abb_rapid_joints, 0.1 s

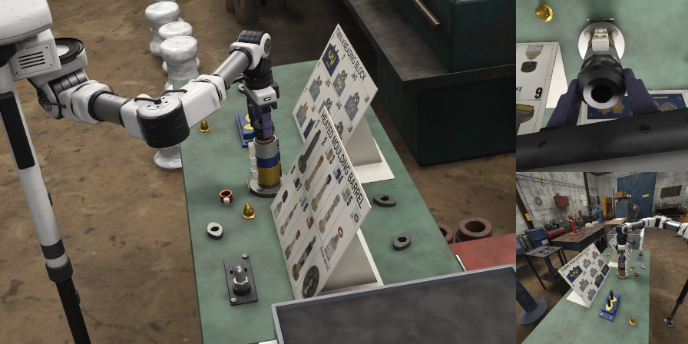R joints 70 95 -86 114 -84 91 -135, 680 -100 177, 0 0 -100, 3 100 0, 50. Torso joints 674. Base. Camera 128 -1751 1166, 25 80 -54, 93 -36 -10
MoveAbsJ [70.1,94.7,-86.1,113.7,-84.1,91.3,-134.6], vmax, fine, tool0;
g_MoveTo 49.9;
Set_torso [674.2];
Set_base [0.0,0.0,0.0];

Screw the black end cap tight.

MoveAbsJ [70.2,95.2,-86.4,113.7,-83.8,90.8,-123.2], vmax, fine, tool0;
g_MoveTo 39.8;
